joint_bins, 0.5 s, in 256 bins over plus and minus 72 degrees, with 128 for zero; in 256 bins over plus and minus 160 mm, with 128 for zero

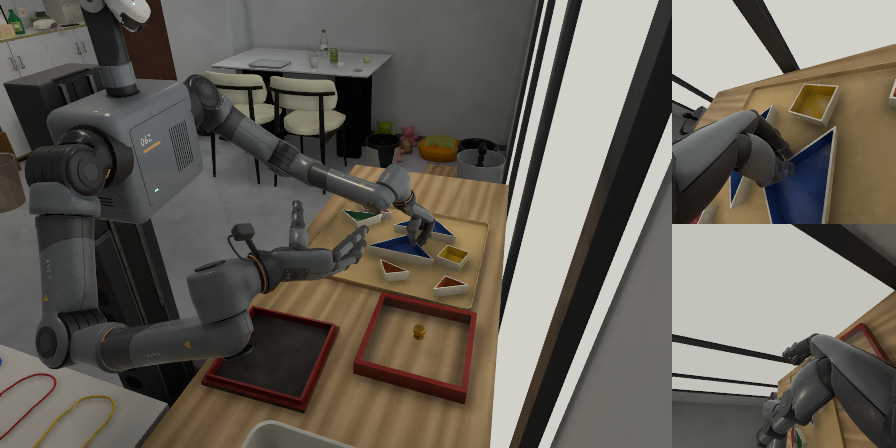R joints 8 35 11 101 -76 59 -125, 551 -195 373, 4 98 17, 92 3 -39, 96, tips 17 -13 122, 29 106 123, 6 107 125, -18 107 121. L joints 36 28 -32 71 15 -77 67, 681 267 36, -10 -8 -99, -79 -60 13, 1, tips 17 -37 124, 24 -54 125, 6 -54 125, -13 -40 67. Torso joints 669. Base. Camera 722 -797 766, -22 82 -54, 97 24 -2

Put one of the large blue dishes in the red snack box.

128 128 128 128 128 128 128 255 128 128 128 128 128 128 128 128 128 128 128 128 129 130 132 137 130 118 126 0 133 99 112 126 144 121 128 142 120 128 128 123 128 128 128 128
